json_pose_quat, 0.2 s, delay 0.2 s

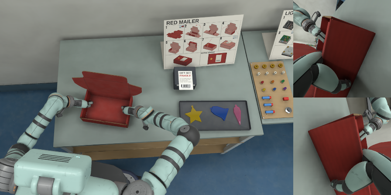R 501 -73 21, 46 12 -88, -10 99 8, 19, tips 13 24 104, 18 55 105, 4 54 105. L 490 163 22, 47 -6 -88, -2 100 -7, 6, tips 12 -30 104, 17 -49 104, 4 -49 103. Base. Camera 66 -250 1395, 35 7 -93, 20 -98 1
{"right": {"position": [0.501, -0.073, 0.021], "rotation": [0.238, -0.037, 0.969, 0.051], "gripper": 0.019, "thumb": [0.013, 0.024, 0.104], "index": [0.018, 0.055, 0.105], "middle": [0.004, 0.054, 0.105]}, "left": {"position": [0.490, 0.163, 0.022], "rotation": [0.243, -0.018, 0.969, -0.033], "gripper": 0.006, "thumb": [0.012, -0.030, 0.104], "index": [0.017, -0.049, 0.104], "middle": [0.004, -0.049, 0.103]}, "base": [0.000, 0.000, 0.000]}

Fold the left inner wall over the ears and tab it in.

{"right": {"position": [0.502, -0.073, 0.017], "rotation": [0.242, -0.037, 0.968, 0.050], "gripper": 0.018, "index": [0.017, 0.055, 0.105], "middle": [0.004, 0.055, 0.105]}, "left": {"position": [0.490, 0.162, 0.009], "rotation": [0.243, -0.014, 0.969, -0.038], "gripper": 0.000, "thumb": [0.014, -0.038, 0.102], "index": [0.018, -0.049, 0.104], "middle": [0.004, -0.050, 0.104]}}
